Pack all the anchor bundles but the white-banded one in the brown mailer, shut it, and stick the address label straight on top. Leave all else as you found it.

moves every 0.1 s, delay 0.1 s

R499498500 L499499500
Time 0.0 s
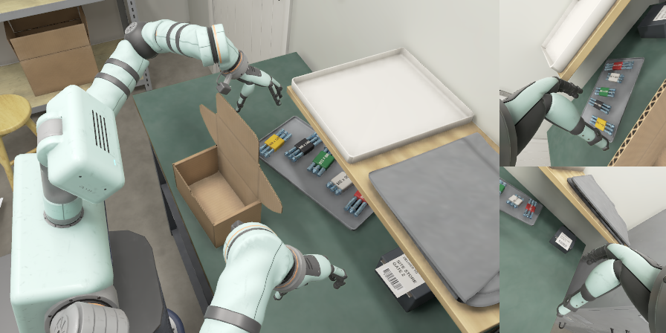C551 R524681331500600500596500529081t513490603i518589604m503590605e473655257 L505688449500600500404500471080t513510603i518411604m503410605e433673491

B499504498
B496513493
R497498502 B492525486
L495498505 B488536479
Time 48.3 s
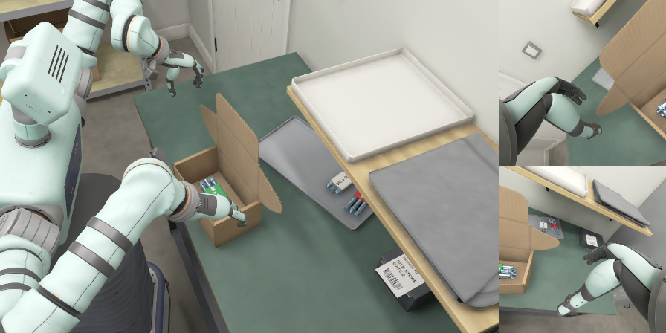C551 R483682368492594533600509499081t513490603i518589604m503590605e420656295 L461685460500600500415500447050t513492605i518429606m504430605e414636518

R494491533535512515500
R495486534539514518500
R496480532543517523500
R499474529546519528500
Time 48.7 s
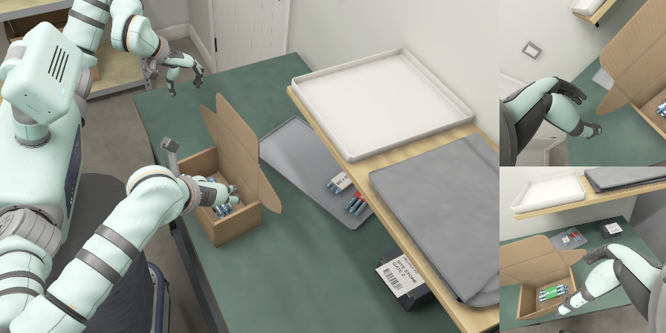C551 R480676384483559579592537492081t513490603i518589604m503590605e421658294 L461685460500600500415500447050t513492605i518429606m504430605e414636518

R503468523548520533500
R509465515551522539500
R516464505553523544500
R523466494555523547500
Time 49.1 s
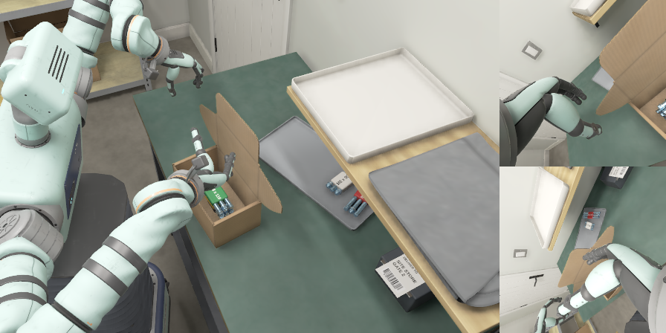C551 R484660393502484599556582512081t513490603i518589604m503590605e422662293 L461685460500600500415500447050t513492605i518429606m504430605e414636518

R530472483557523551500
R535482472559522554500
R537494463560522554500
R537507456561522554500
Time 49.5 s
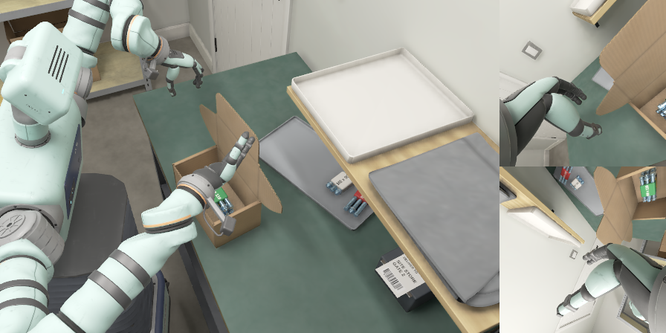C551 R498649385557442558508575566081t513490603i518589604m503590605e421665291 L461685460500600500415500447050t513492605i518429606m504430605e414636518

R534520453562523552500e500509496
R527533451562524549500
R519543452561526546500
R510550454559529542500
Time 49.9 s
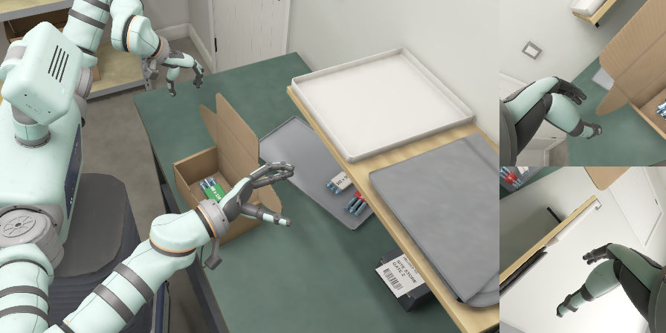C551 R517663359599501486514482597081t513490603i518589604m503590605e420669289 L461685460500600500415500447050t513492605i518429606m504430605e414636518

R501554457556532538500
R492555462551534535500
R484554467545536531500e501507498
R478551471540537527500e500507498
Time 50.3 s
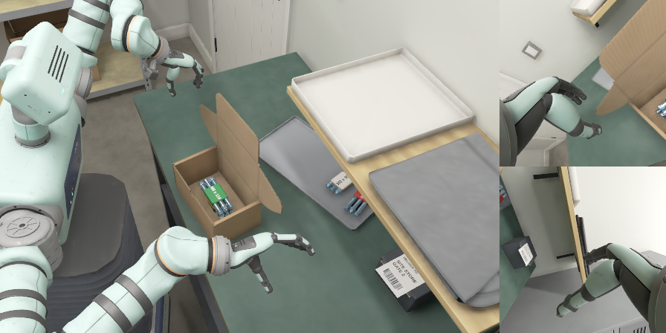C551 R516689341565572475574447540081t513490603i518589604m503590605e419670288 L461685460500600500415500447050t513492605i518429606m504430605e414636518

R474546474534537524500e499505498
R471539477527536521500e500503499
R470533481522534518500e500503499
R471527484517531515500e501504499
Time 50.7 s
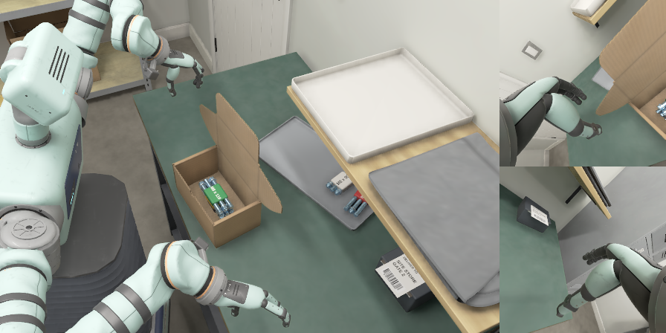C551 R503710330525597492592474471081t513490603i518589604m503590605e417673287 L461685460500600500415500447050t513492605i518429606m504430605e414637518

R472522486512528513500
R475517488509524511500
R478513490506521509500
R482509492504517508500
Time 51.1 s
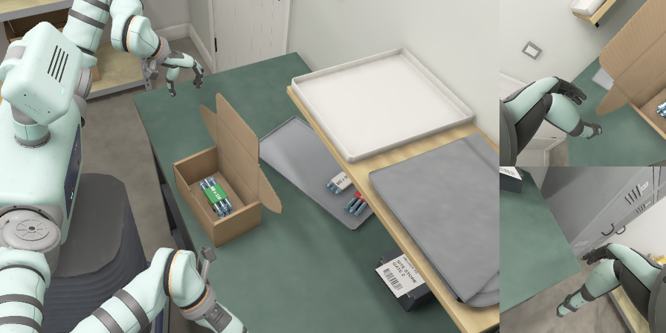C551 R491721324506600505575499433081t513490603i518589604m503590605e416673286 L461685460500600500415500447050t513492605i518429606m504430605e414636518

R486506494502513506500
R489504496501509504500
R493501499501505502500
R497499500
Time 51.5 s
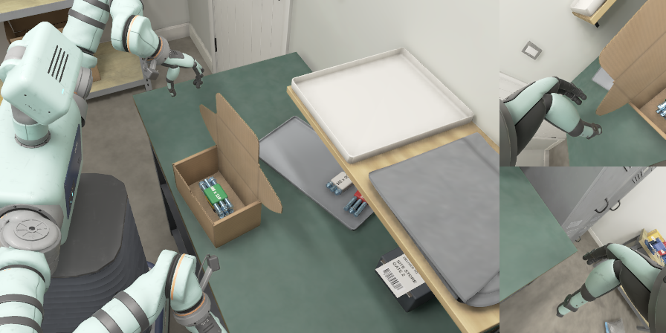C551 R486724321499600508561507421081t513490603i518589604m503590605e415673286 L461685460500600500415500447050t513492605i518429606m504430605e414636518

hold
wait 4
R498497501
R498496501
hold
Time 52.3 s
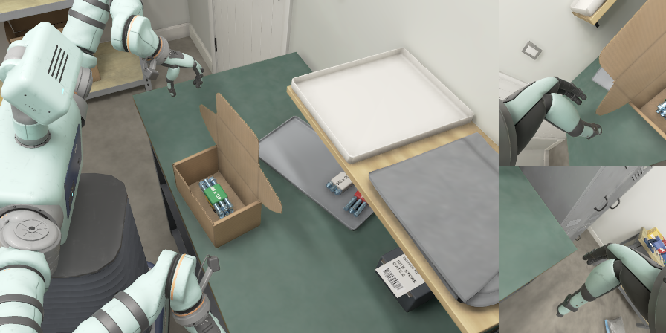C551 R485724321499600508561507421081t513490603i518589604m503590605e415673286 L461685460500600500415500447050t513492605i518429606m504430605e414636518

hold
hold
B500499503
B499494510
